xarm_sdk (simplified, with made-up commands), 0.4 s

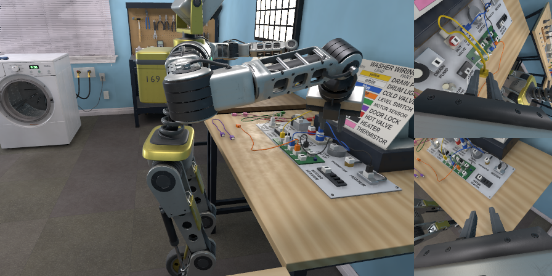R 415 -320 275, 26 52 -81, 90 -44 0, 28. L 472 319 224, -6 -63 -78, -69 -54 49, 17. Base. Camera 133 -990 515, -3 92 -39, 100 3 0
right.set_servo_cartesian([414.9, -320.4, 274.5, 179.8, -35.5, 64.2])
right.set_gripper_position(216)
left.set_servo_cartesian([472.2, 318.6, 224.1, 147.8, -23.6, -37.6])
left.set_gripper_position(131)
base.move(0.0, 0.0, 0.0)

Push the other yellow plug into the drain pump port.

right.set_servo_cartesian([414.9, -320.5, 274.0, 179.9, -35.5, 64.1])
left.set_servo_cartesian([532.1, 360.2, 171.2, 171.9, -40.3, -67.9])
left.set_gripper_position(0)
